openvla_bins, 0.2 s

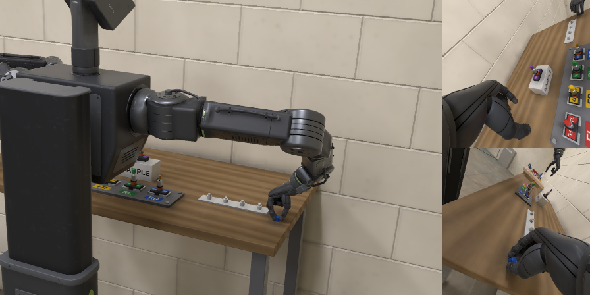R 162 198 1635, -5 95 32, -85 -21 48, 7, tips 12 28 104, 20 46 106, 5 49 105, -8 34 55, -18 32 50. L -436 -82 1843, -6 95 31, -83 13 -54, 28, tips 13 -11 104, 13 -68 105, 5 -37 62, -8 -33 55, -18 -33 50. Base. Camera 1567, 5 -95 -31

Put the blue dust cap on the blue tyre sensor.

128 128 128 128 128 128 0 128 128 127 128 129 128 128 129 127 128 128 128 128 128 128 128 128 128 128 128 128 90 128 128 128 128 128 128 128 128 128 128 128 128 128 128 128 128 128 128
